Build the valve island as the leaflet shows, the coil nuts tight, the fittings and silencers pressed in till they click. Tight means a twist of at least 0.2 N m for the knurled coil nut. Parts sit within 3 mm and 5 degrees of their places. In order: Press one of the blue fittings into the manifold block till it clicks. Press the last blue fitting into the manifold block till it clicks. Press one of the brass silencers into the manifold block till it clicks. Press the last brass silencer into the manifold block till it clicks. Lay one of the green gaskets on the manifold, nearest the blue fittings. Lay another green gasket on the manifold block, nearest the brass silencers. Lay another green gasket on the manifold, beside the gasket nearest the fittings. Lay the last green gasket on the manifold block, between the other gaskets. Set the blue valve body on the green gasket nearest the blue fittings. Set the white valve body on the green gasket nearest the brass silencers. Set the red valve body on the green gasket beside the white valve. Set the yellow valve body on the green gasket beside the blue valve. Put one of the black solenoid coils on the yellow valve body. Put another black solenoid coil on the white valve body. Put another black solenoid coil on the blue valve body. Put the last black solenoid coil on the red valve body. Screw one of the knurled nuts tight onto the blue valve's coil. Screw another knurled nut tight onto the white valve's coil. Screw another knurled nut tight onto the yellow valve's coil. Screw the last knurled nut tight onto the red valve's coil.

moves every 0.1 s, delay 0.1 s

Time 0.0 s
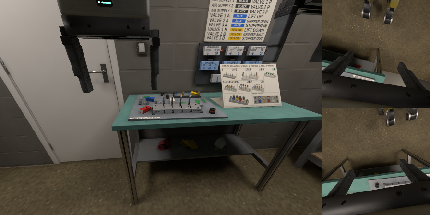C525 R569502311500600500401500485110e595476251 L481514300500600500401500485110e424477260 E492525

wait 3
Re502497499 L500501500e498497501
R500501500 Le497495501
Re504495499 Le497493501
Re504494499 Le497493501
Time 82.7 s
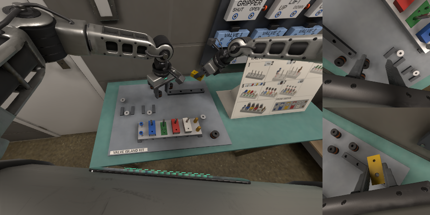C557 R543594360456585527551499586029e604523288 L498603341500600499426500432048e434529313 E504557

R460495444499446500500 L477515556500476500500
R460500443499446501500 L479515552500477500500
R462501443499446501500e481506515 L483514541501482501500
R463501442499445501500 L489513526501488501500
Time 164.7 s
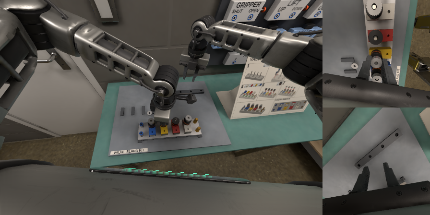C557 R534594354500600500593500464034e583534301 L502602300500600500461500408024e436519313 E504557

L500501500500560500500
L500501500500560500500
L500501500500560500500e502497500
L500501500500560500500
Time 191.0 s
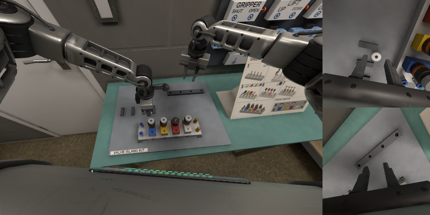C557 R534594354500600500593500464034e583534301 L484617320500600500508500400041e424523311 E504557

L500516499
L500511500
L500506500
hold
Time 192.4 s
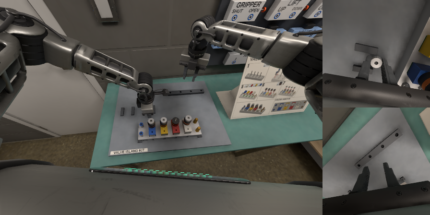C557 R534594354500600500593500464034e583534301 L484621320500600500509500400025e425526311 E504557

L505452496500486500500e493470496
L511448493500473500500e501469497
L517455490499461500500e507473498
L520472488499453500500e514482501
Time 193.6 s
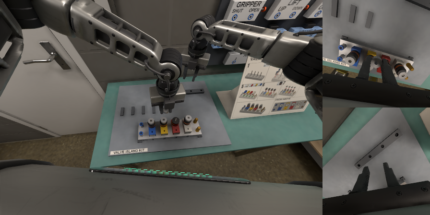C557 R534594354500600500593500464034e583534301 L506596306500600500593500536025e443509312 E504557

L520501488499452500500e525496498
L516501490499462500500
L510501493500474500500
L505501497500486500500
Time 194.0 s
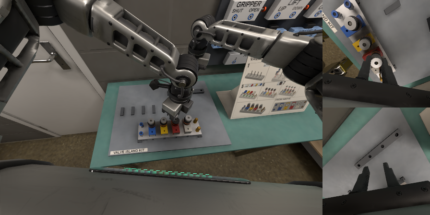C557 R534594354500600500593500464034e583534301 L514597301500600499554501584025e452507311 E504557

L502501499500495500500
L500501500
hold
hold
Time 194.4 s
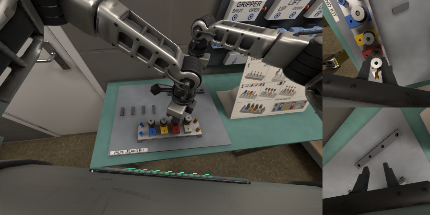C557 R534594354500600500593500464034e583534301 L515597301500600500547500588025e452508311 E504557

hold
L500502500
L500503500500499500500
L500504500
L500505500
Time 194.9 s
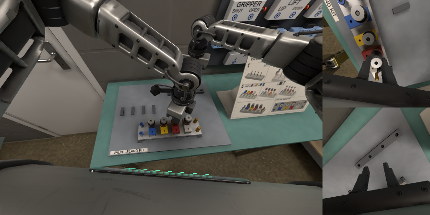C557 R534594354500600500593500464034e583534301 L515598301500600500547500588025e453508311 E504557

L500506500
L500507500
L500506500
L500505500
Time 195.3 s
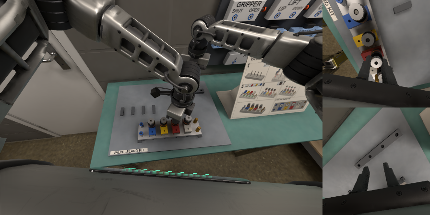C557 R534594354500600500593500464034e583534301 L515601301500600500547501588025e453509311 E504557

hold
hold
hold
L499502500500525500500
L499502500500550500500
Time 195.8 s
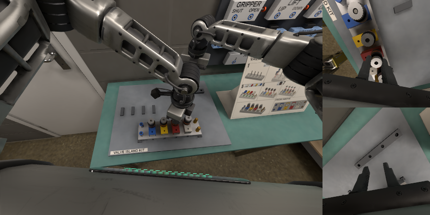C557 R534594354500600500593500464034e583534301 L515601301500600500547500588025e454510311 E504557

L499502500500559500500
L499502500500560500500
L499502500500560500500
L499502500500560499500e497503501
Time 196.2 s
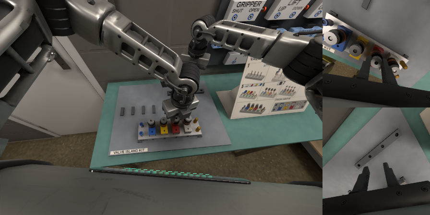C557 R534594354500600500593500464034e583534301 L515601301500600500596500527025e452513312 E504557

L500502500500560499500
L500502500500560500500
L500502500500560500500
L500502500500560500500
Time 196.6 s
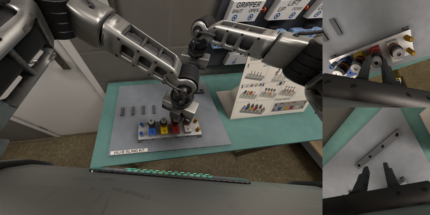C557 R534594354500600500593500464034e583534301 L515602301500600500574500433025e451515312 E504557

L500502500500560500500e500501500
L500502500500560500500
L500502500500560500500
L500502500500560500500
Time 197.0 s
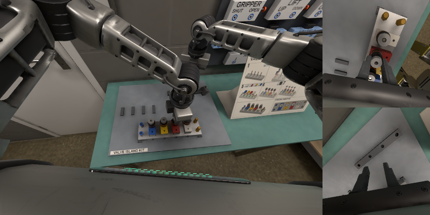C557 R534594354500600500593500464034e583534301 L515601301500600500505500400025e451515313 E504557

L500502500500560500500
L500501500500560500500
L500501500500560500500e501500500
L500501500500560500500
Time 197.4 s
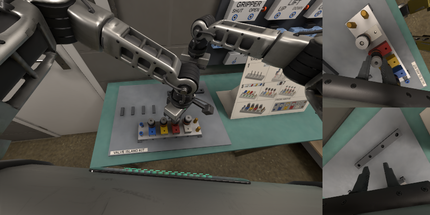C557 R534594354500600500593500464034e583534301 L515601301500600500425500433025e450517313 E504557

L500501499500560500500
L500501499500560500500
L500501499500560500500
L500501499500559500500
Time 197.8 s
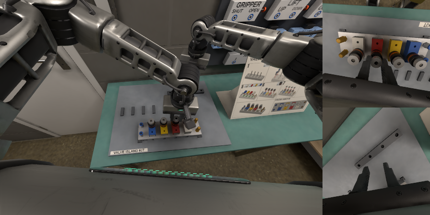C557 R534594354500600500593500464034e583534301 L515602301500600500402500518025e450517313 E504557

L500501499500559500500e500500500
L499501499500551500510
L499501499500510500500
L499501500500466500500
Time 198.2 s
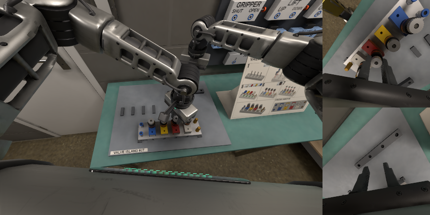C557 R534594354500600500593500464034e583534301 L515602301500600500449500586025e450518313 E504557

L499500499499444500500
L499500499499439500500e500498500
L500500500500440500500
L500500500500441500500
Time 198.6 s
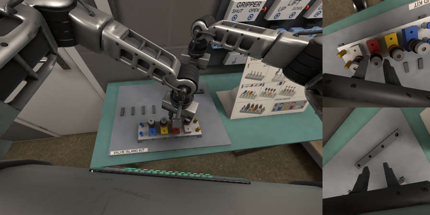C557 R534594354500600500593500464034e583534301 L515602300500600500403500523035e450518313 E504557

L500500500500440500500e502496499
L500499500500440500500
L500499500500441500500
L500499500500441500500
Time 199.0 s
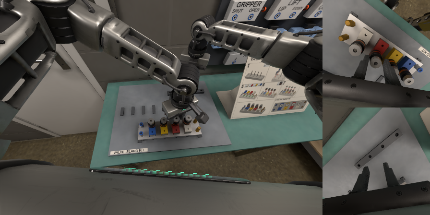C557 R534594354500600500593500464034e583534301 L515601300500600500421500438035e450516313 E504557

L500499500500441500500
L501500500500441500500
L501500500500441500500e503494499
L500500500500440500500
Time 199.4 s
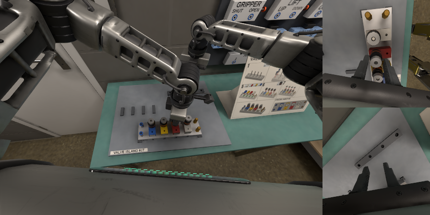C557 R534594354500600500593500464034e583534301 L515601300500600500499500400035e451515312 E504557

L500500500500440500500
L500500500500441500500
L500500500500441500500
L500500500500441500500
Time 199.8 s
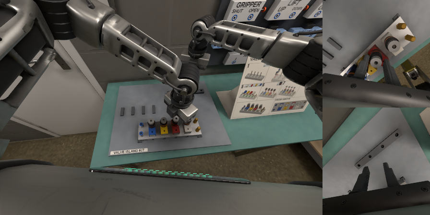C557 R534594354500600500593500464034e583534301 L515601301500600500578500437035e452514312 E504557

L500500500500441500500
L500500500500441500500e504493498
L500500500500441500500
L500500500500440500500
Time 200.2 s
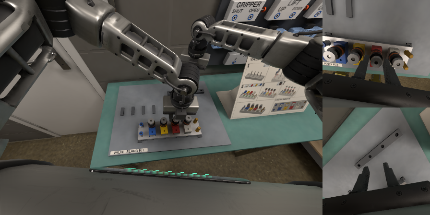C557 R534594354500600500593500464034e583534301 L515601301500600500600500510035e452512312 E504557

L500500500500440500500
L500500500500449500465
L500500500500491500500
L500500500500535500500
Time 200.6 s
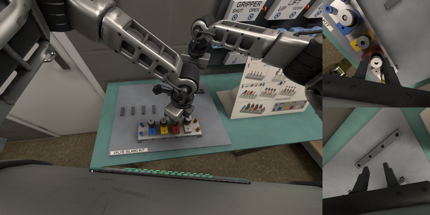C557 R534594354500600500593500464034e583534301 L515601301500600500557500582025e453510311 E504557

L500500500500555500500
L500500500500559500500
L500500500500560500500e498503501
L500500500500560500500
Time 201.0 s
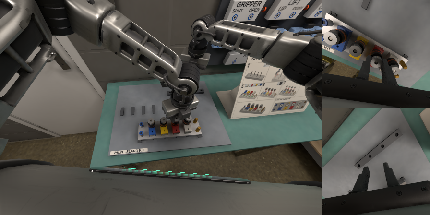C557 R534594354500600500593500464034e583534301 L515601301500600500599500516025e452512312 E504557

L500500500500559500500
L500500500500559500500
L500500500500560500500
L500500500500560500500e500501500
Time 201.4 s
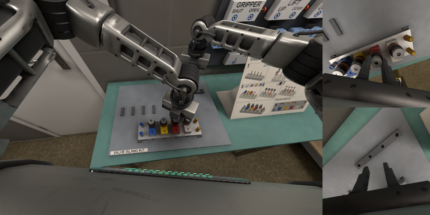C557 R534594354500600500593500464034e583534301 L515601301500600500574500433025e451515312 E504557

L500500500500559500500
L500500500501559500500
L500500500500559500500
L500500499500559500500
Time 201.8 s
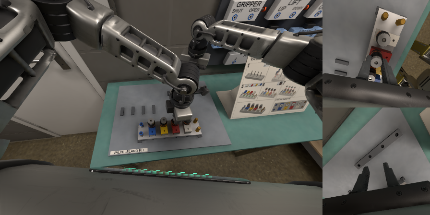C557 R534594354500600500593500464034e583534301 L515601301500600500493500400025e451516313 E504557

L500500499500560500500e501500500
L500500499500560500500
L500500499500559500500
L500500499500559500500
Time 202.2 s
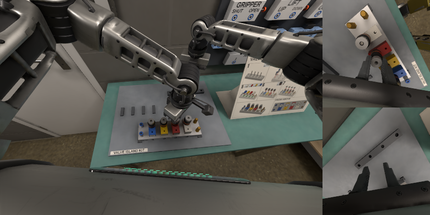C557 R534594354500600500593500464034e583534301 L515602301500600500418500443025e450517313 E504557

L500500499500560500500
L500500499500560500500
L500500499500559500500e500500500
L500500499500559500500
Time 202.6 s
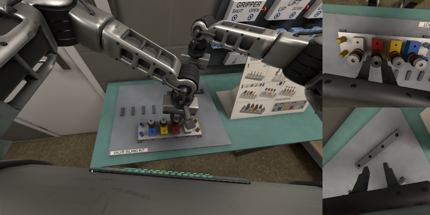C557 R534594354500600500593500464034e583534301 L515602301500600500404500529025e450518313 E504557

L500500499500559500500
L500500500500559500500
L500500500500560500500
L500500500500555500500
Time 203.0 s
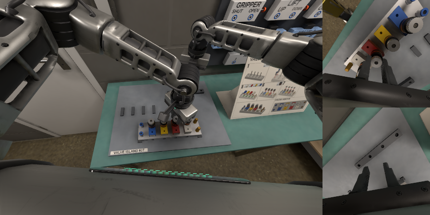C557 R534594354500600500593500464034e583534301 L515602301500600500452500588025e450518313 E504557

L500500500500534500500e499498500
L500500500500512500500
hold
hold
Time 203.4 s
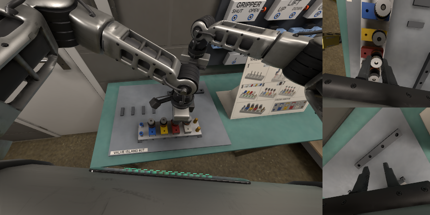C557 R534594354500600500593500464034e583534301 L515602301500600500503500600025e450518313 E504557

L499500500500475500510
L499500500500450500500
L500500500500442500500
L500500500500441500500e503497499
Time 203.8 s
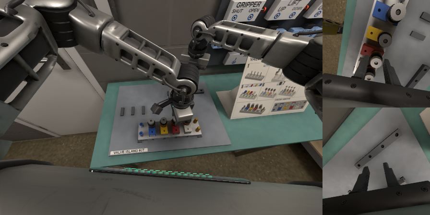C557 R534594354500600500593500464034e583534301 L515602301500600500467500595035e450518313 E504557

L500500500500441500500
L500500500500441500500
L500500500500440499500
L500500500500440499500
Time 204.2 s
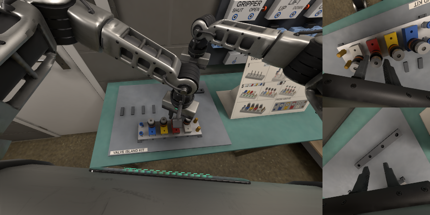C557 R534593354500600500593500464034e583534301 L515601301500600500406500534035e450517313 E504557

L500500499499441500500e500497500
L500500499499441500500
L500500500500441500500
L500500500500441500500
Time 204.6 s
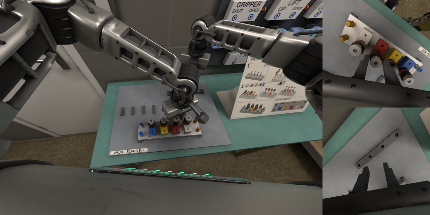C557 R534594354500600500593500464034e583534301 L515602300500600500415500448035e450517313 E504557

L500500500500441500500e503495499
L500500500500441500500
L500500500500440500500
L500500500500440500500
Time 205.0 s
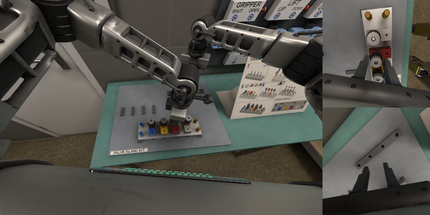C557 R534594354500600500593500464034e583534301 L515602301500600500499500400035e451515313 E504557

L500500500500441500500
L501500500500441500500
L501500500500441500500e503495499
L500500500500441500500
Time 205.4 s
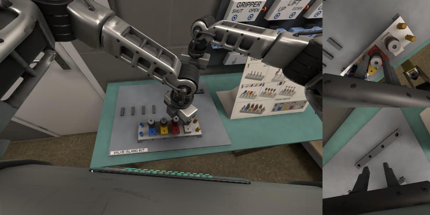C557 R534594354500600500593500464034e583534301 L515602300500600500570500429035e451515312 E504557

L499500500500441500500
L500500500500441500500
L500500500500440500500e502495499
L500500500500440500500
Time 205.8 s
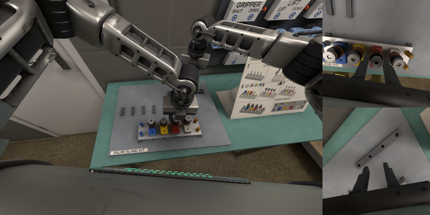C557 R534594354500600500593500464034e583534301 L515602300500600500598500521035e452513312 E504557

L500500500500441500500
L500500500500449500465e504493498
L500500500500490500500
L500500500500535500500
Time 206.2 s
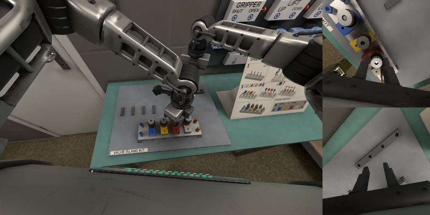C557 R534594354500600500593500464034e583534301 L515602301500600500557500582025e453511311 E504557

L500500500500556500500
L500500500500559500500
L500500500500559500500
L500500500500560500500
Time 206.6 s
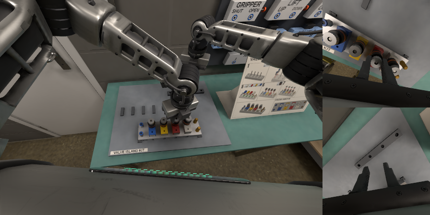C557 R534594354500600500593500464034e583534301 L515602301500600500599500516025e452513312 E504557

L500500500500560500500
L500500500500559500500
L500500500500559500500e500500500
L500500500500559500500
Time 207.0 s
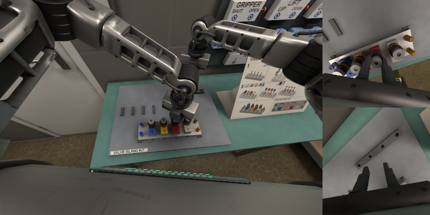C557 R534594354500600500593500464034e583534301 L515602301500600500574500433025e451515312 E504557

L500500500501560500500
L500500500500560500500
L500500499500559500500
L500500499500559500500
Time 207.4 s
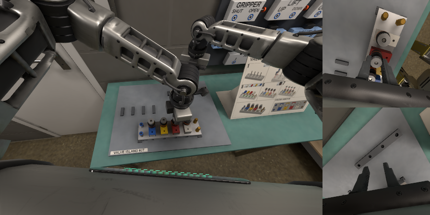C557 R534594354500600500593500464034e583534301 L515602301500600500493500400025e451516313 E504557

L500500499500560500500
L500500499500560500500e500499500
L500500500500559500500
L500500500500559500500
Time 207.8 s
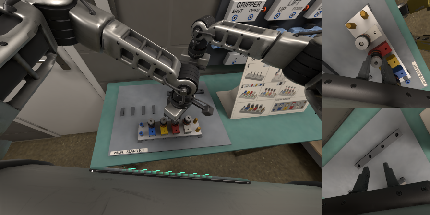C557 R534594354500600500593500464034e583534301 L515602301500600500418500443025e450517313 E504557

L500500500500559500500
L500500500500559500500
L500500500500560500500
L500500500500560500500e499499500
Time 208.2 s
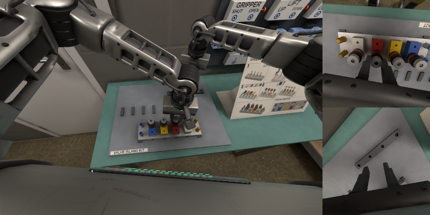C557 R534594354500600500593500464034e583534301 L515602301500600500402500517025e450518313 E504557

L500500500500559500500
L500500500500551500510
L500500500500510500500
L500500500500465500500
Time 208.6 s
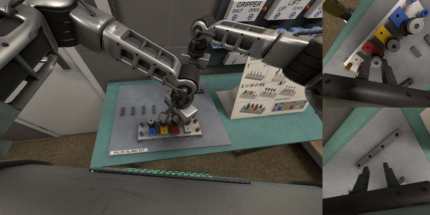C557 R534594354500600500593500464034e583534301 L515602301500600500448500586030e450518313 E504557

L500500500500444500500e499497500
L500500500500441500500
L500500500500441500500
L500500500500440500500
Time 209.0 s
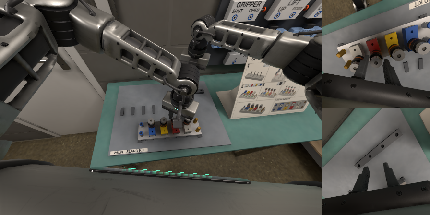C557 R534594354500600500593500464034e583534301 L515602301500600500406500534035e450518313 E504557

L500500500500440500500e502495499
L500500499500441500500
L500500500500441500500
L500500500500441499500
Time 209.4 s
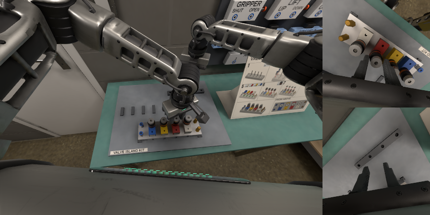C557 R534593354500600500593500464034e583534301 L515602301500600500415499448035e451516313 E504557

L500500500500441500500
L500500500500441500500
L500500500500440500500
L500500500500440500500e503494499
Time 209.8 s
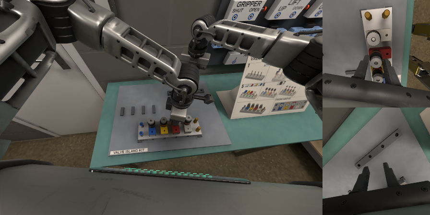C557 R534593354500600500593500464034e583534301 L515602301500600500488500401035e451516313 E504557

L500500500500441500500
L500500500500441500500
L500500500500441500500
L500499500500441500500
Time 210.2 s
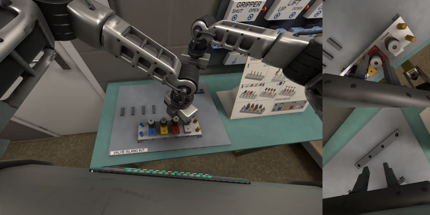C557 R534594354500600500593500464034e583534301 L515602301500600500578500437035e451514312 E504557

L500500500500441500500
L500500500500441500500
L500500500500440500500e503495499
L500500500500440500500
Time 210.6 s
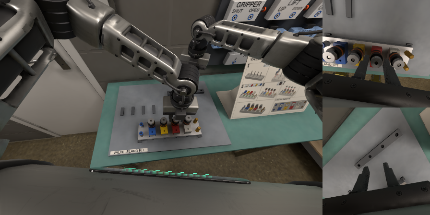C557 R534594354500600500593500464034e583534301 L515602301500600500600500510035e452514312 E504557

L500500500500441500500
L500500500499445500500
L500500500500466500500
L500500500500488500500
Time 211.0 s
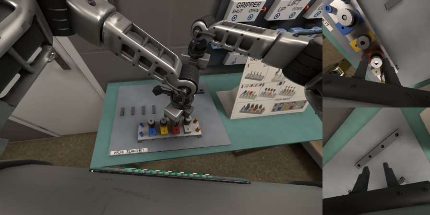C557 R534594354500600500593500464034e583534301 L515602301500600500556500583035e453512312 E504557

hold
hold
L500500500500525500465e500500500
L500500500500550500500
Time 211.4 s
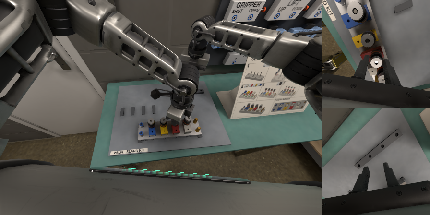C557 R534594354500600500593500464034e583534301 L515602301500600500551500586032e453512312 E504557

L500500500500559500500
L500500500500559500500
L500500500500559500500
L500500500500559500500e500501500
